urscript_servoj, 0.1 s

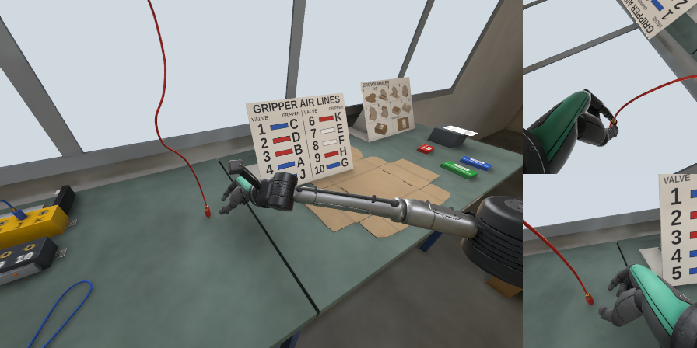R joints 89 33 -89 102 42 -40 101, 576 81 53, 1 68 -74, 100 0 1, 21, tips 15 22 124, 15 72 125, 6 43 74, -10 40 66, -21 39 60. L joints 147 35 -92 88 59 -80 -15, 618 187 521, 61 72 -34, -76 65 0, 3, tips 15 -34 124, 16 -59 126, 7 -45 64, -10 -43 57, -21 -41 52. Torso joints 170. Base. Camera 192 -4 428, 81 -4 -58, -4 -100 1
servoj([1.5521, 0.5785, -1.5608, 1.7753, 0.7270, -0.6975, 1.7708]) # right
rq_move(200) # right
set_thumb([0.015, 0.022, 0.124]) # right
set_index([0.015, 0.072, 0.125]) # right
set_middle([0.006, 0.043, 0.074]) # right
set_ring([-0.010, 0.040, 0.066]) # right
set_little([-0.021, 0.039, 0.060]) # right
servoj([2.5611, 0.6118, -1.6028, 1.5445, 1.0337, -1.3972, -0.2625]) # left
rq_move(247) # left
set_thumb([0.015, -0.034, 0.124]) # left
set_index([0.016, -0.059, 0.126]) # left
set_middle([0.007, -0.045, 0.064]) # left
set_ring([-0.010, -0.043, 0.057]) # left
set_little([-0.021, -0.041, 0.052]) # left
set_torso([0.170])
set_base([0.000, 0.000, 0.0000])

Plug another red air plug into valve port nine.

servoj([1.5076, 0.5037, -1.5526, 1.7393, 0.6466, -0.7215, 1.8209]) # right
servoj([2.5620, 0.6122, -1.6022, 1.5447, 1.0341, -1.3978, -0.2629]) # left
rq_move(255) # left
set_thumb([0.016, -0.043, 0.122]) # left
set_index([0.017, -0.051, 0.124]) # left
